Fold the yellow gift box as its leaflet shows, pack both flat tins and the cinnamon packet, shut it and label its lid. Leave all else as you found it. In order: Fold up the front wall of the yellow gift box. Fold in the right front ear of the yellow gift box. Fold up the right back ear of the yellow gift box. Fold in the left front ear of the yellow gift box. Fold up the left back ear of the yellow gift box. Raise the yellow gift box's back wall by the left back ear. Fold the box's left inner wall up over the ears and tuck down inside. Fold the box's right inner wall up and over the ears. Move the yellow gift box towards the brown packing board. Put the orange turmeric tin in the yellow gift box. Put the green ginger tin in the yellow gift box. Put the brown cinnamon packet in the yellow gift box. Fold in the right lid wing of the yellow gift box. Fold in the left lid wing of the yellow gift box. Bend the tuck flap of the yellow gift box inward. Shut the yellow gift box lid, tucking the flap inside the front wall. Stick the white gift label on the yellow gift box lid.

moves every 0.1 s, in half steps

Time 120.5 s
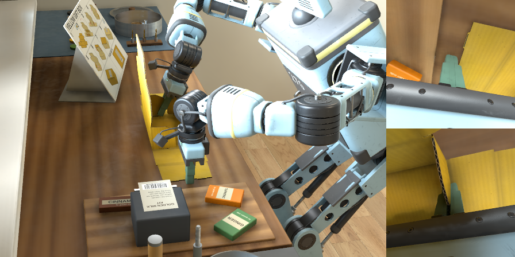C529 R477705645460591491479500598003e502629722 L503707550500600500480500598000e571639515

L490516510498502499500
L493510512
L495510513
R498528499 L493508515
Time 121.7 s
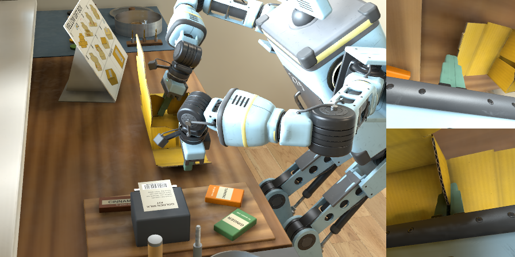C529 R477705645460591492479500598003e502629722 L502697556493593537482462591000e578643510

L487468549532500508500
L487478556526500505500
L488492554519500502500
L487510549
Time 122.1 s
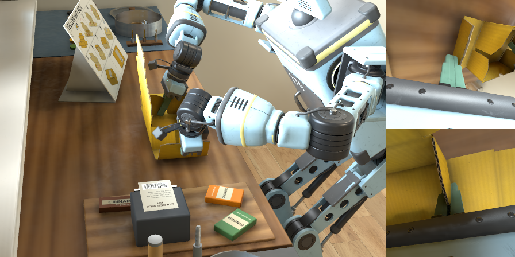C529 R477705645460591491479500598003e502629722 L500693566490585551483448584000e577645510

L492540527
L495562509e492520504
L498558496e500520500
L498540496502500501510e500514500
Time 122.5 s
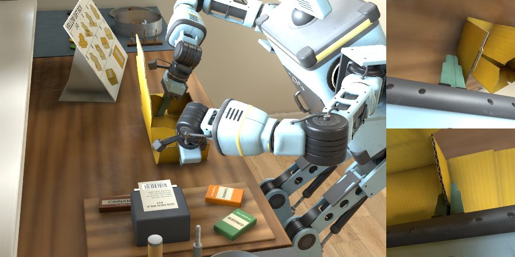C529 R477705645460591491479500598003e502629722 L499702569490585552483447583000e575649511

L497510500500500500509
L496480505500500500523
L493460512
L494452518500500500539
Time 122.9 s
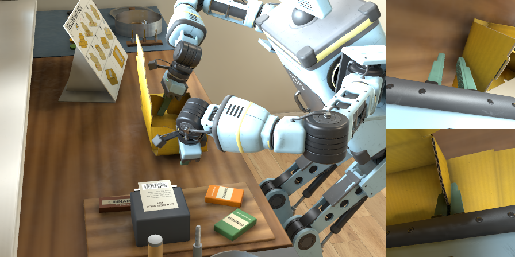C529 R477705645460591492479500598003e502629722 L499698570489585552483447583030e575648511

L491458528
L489472537501500498526
L488486544
L487496549500500500508e474488517
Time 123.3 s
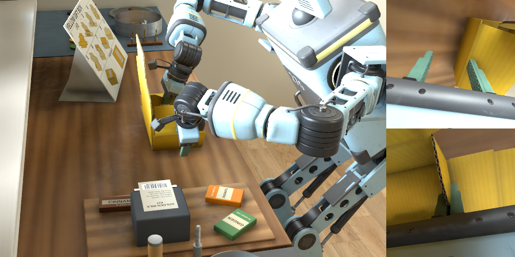C529 R477705645460591492479500598003e502629722 L497692578489584553483446582069e572645513

L486502553
L487502556497500498500
L485500554490500497500
L486496553482500496494
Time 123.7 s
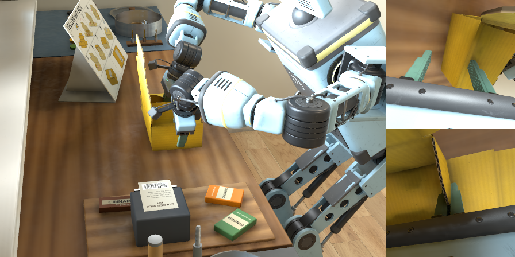C529 R477705645460591492479500598003e502629722 L495690588490587549483450585068e565642518

L487496556478500496500
L485504554475500496493e449464552
L487508536480500500500e465468541
L491508521485498503500e479478527
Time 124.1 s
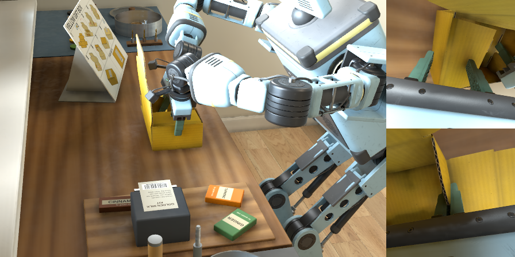C529 R477705645460591491479500598003e502629722 L493690598491593535482464591060e556635527

L490512515485498506500
L490514515485498506494
L493518509483498509500
L489524507482498514492
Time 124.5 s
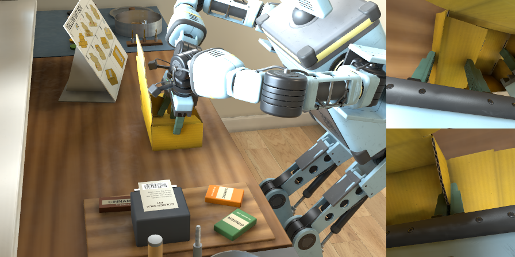C529 R477705645460591492479500598003e502629722 L492691599484596522482475595051e554632531

L488534503478496516500
L485544503475496519493
L483552499474496520500
L483556499477496520496
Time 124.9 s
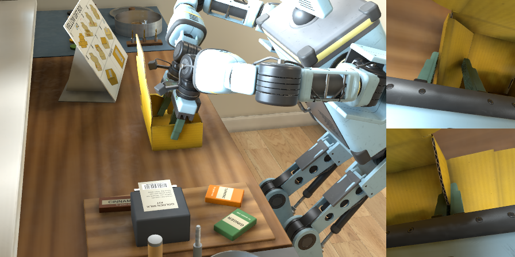C529 R477705645460591492479500598003e502629722 L491697598472596503482492598043e551628536

L484548498482498516500e483500525
L487540500491498511497
L490522500498500506500
L496510499502502501485
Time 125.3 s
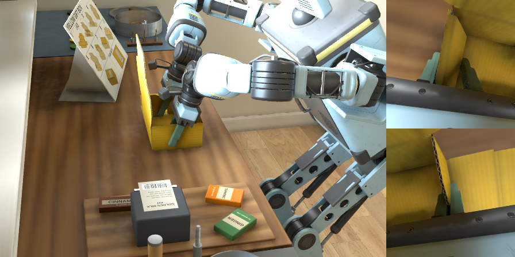C529 R477705645460591492479500598003e502629722 L489703597464593492480501598039e548628540

L499500492
L499496492503502500490
L499494489500502500490
L500496487498500499490
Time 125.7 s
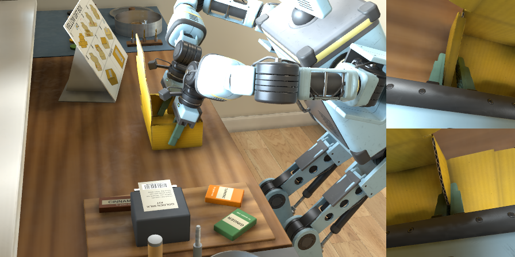C529 R477705645461591491479501598003e502629723 L489702595463593494480499598018e550628537

L497498490
hold
L497500495
L497500495497500500492
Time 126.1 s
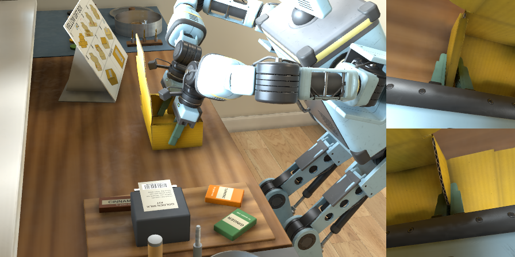C529 R477705645461591491479501598003e502629723 L490702594464593493480499598013e551628537

hold
R500528500503498500500 L496500499500502500500
hold
L496498502502502501497
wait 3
L496504502
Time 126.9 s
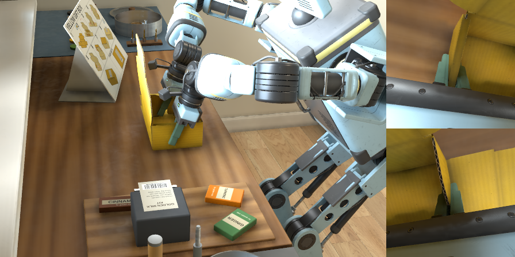C529 R477705645461591491479501598003e502629722 L490702593464593492480501598009e550627537

L496510502
L497518500
L497524500
L497534500
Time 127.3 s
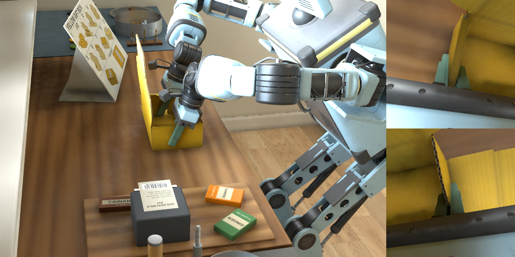C529 R477705645460591492479500598003e502629722 L490703593464593493480500598009e551628537

L497544500
L497554500501500498506e491520505
L498560499
L498560499
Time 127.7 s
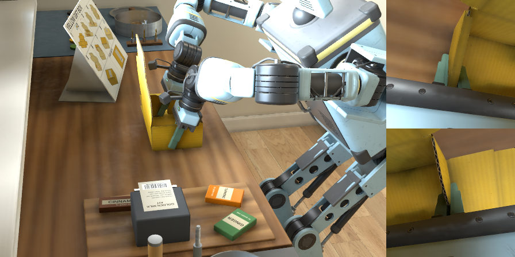C529 R477705645460591492479500598003e502629722 L490705593464593492480500598010e550629537

L497556500501502498500
L496554499
L496554499
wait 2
R499524502500498500510 L496550499
R499520502500498500515 L496544499
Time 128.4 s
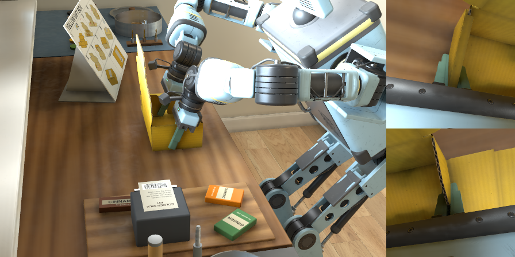C529 R477705645460591492479500598003e502629722 L490705593464593493480500598009e550629537

R498512503500500500500 L496536499
R498500499500502500506 L496528499
R498472499 L496522499
R497438498 L496518499
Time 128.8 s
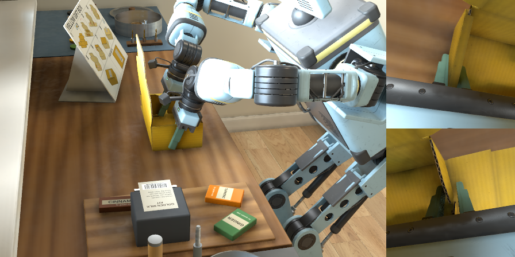C529 R477702646460591492480500598023e502628722 L490705593464593493480500598009e550629537

R496412499499502502500
R496402502500502500500
R498412516501500496500e521458522
R496434535502500491492e523468536
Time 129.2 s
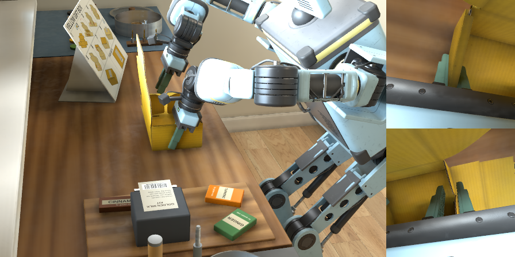C529 R477684646460591492481500598023e506619726 L490705594464593493481500598009e550629537

R494466566505500484500
R494496592506500477494
R493512603505500474500
R493516606507500472493
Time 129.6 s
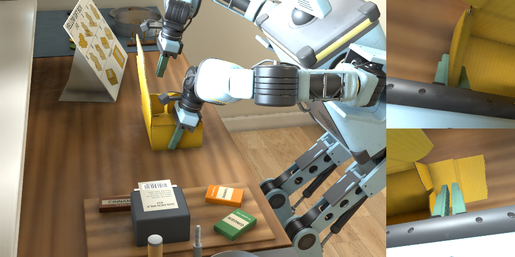C529 R476678665475597495480500598007e511621741 L490705594464593493481500598009e550629537

R494522602505500474500e527526562
R493530593504502475500e525526553
R491552577504502478500e514532537
R490576558505500484500e504536521
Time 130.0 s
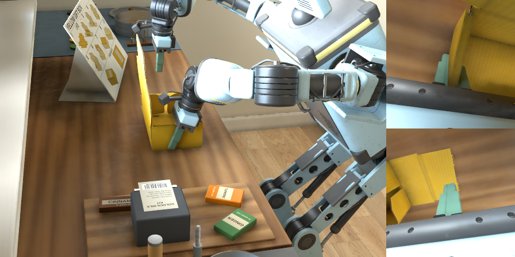C529 R475686686494600498481500598000e516627753 L490705594464593493481500598009e550629537

R492582537504500488500e499534512
R494576521503500492500e495528503
R495556509e494518498
R499538502
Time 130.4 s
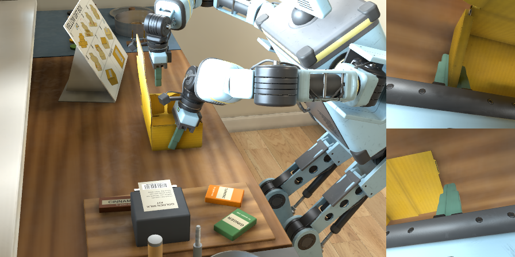C529 R474701691500600501481499598000e515633754 L490705594464593493481500598009e550629537

R498520499
hold
hold
hold
R501508498498502499500
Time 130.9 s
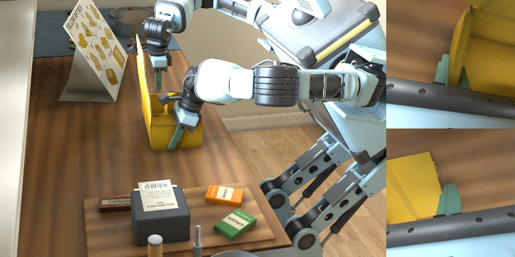C529 R474703691500600501481499598000e515634754 L490705594464593493481500598009e550630537

R504514498 L498520499
R503518492500502500500 L498522499
R501516486503502500500 L497524498
R501510483 L497526498
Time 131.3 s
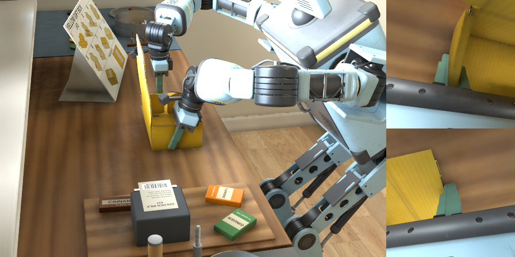C529 R475706689500600502483498598000e514635753 L490705594464593493481500598009e550630537

R500504487500500500500
R499500492491500498500 L497528498
R499492492484498498500
R499482489475498496500
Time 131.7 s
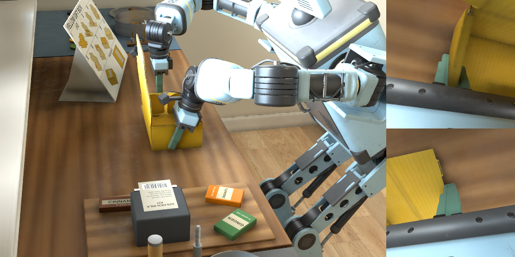C529 R476705689501600495482505598000e515636754 L490705594465593493481500598009e550630537

R500474487467500494500
R501468483462500493500
R501464476461500492500
R502462468461500492500e518506519
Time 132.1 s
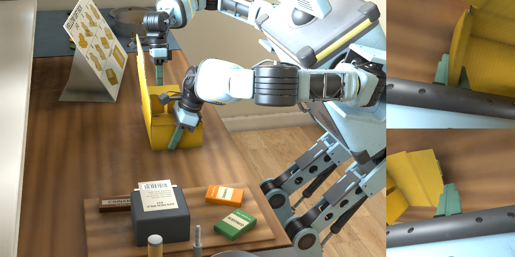C529 R476698687506595469483532593000e521639762 L490705594465593493481500598009e550630537

R504464460463500492500
R505468451469500494500
R507478442474500495500
R507496439482500496500
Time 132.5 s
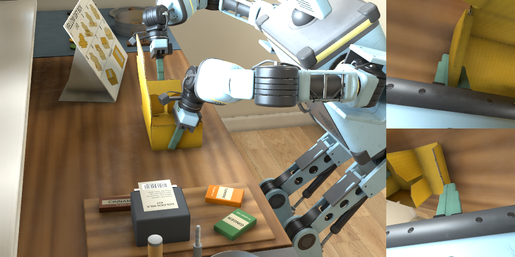C529 R478690677509586449485551584000e522639763 L490705594465593493481500598009e550630537

R508520445491500498500
R503544467
R498560493e494514495
R496556505
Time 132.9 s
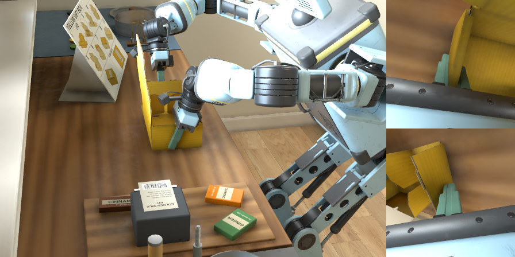C529 R479700672510585448485553583000e519642761 L490705594465593493481500598009e550630537

R496538502500500500510
R498510499500500500509
R499480492500500500528
R500458484
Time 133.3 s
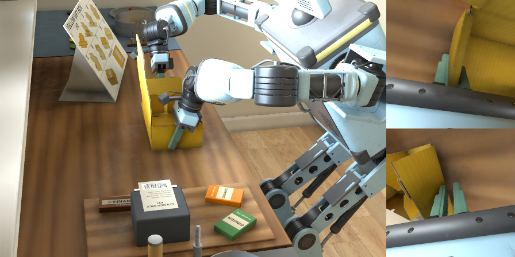C529 R479699672509585448485553584019e519643761 L490705594465593493481500598009e550630537

R501452476498500499536
R502458468
R504470462500500500524
R505482455e483484476
